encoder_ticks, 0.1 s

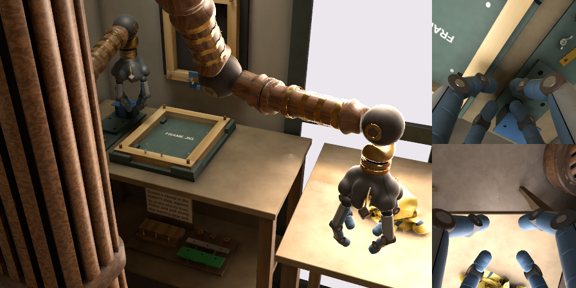R joints -17 39 113 114 145 95 24, 267 -607 138, 0 0 -100, 63 77 0, 65, tips 0 -42 179, 42 0 179, 0 42 179, -42 0 179. L joints -12 11 22 91 -4 -102 -14, 614 291 101, -1 -1 -100, -100 8 1, 32, tips 0 25 179, 25 0 179, 0 -26 179, -26 0 179. Torso joints 604. Base. Camera -626 -723 895, 75 41 -52, 48 -88 -1
1855,2489,3328,3344,3693,3134,2326,65,0,-42,179,42,0,179,0,42,179,-42,0,179,1906,2177,2294,3084,2006,884,1885,32,0,25,179,25,0,179,0,-26,179,-26,0,179,604,0,0,2048

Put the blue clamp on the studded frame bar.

1854,2489,3328,3344,3693,3134,2326,65,0,-42,179,41,0,179,0,42,179,-42,0,179,1952,2222,2313,3031,1979,904,1876,32,0,26,179,26,0,179,0,-26,179,-26,0,179,604,0,0,2048
